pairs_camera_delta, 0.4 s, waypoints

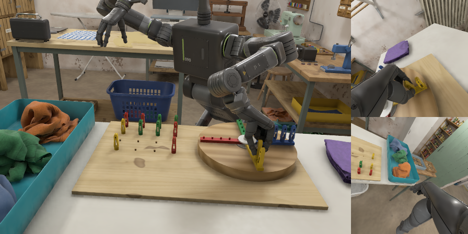R -255 -315 1215, -4 91 42, -62 30 -72, 96, tips 15 -12 123, 21 106 124, 4 106 125, -13 107 122, -28 104 102. L 238 97 830, 0 96 27, -100 1 -4, 0, tips 15 -36 124, 16 -57 125, 6 -45 63, -10 -43 56, -22 -42 50. Base. Camera 510, 4 -91 -42

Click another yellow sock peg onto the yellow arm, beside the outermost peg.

R: position x=+0 y=+0 z=+1 | L: position x=+0 y=+12 z=+6 rotation rx=+0.0 ry=-0.1 rz=-0.1 thumb thumb_x=+1 thumb_y=-11 thumb_z=-4 index index_x=+2 index_y=+11 index_z=-4 middle middle_x=+0 middle_y=+1 middle_z=+0 ring ring_x=+0 ring_y=+1 ring_z=+0 little little_x=+0 little_y=+0 little_z=+0 | base forward=+0 left=+0 turn_left=+0.0
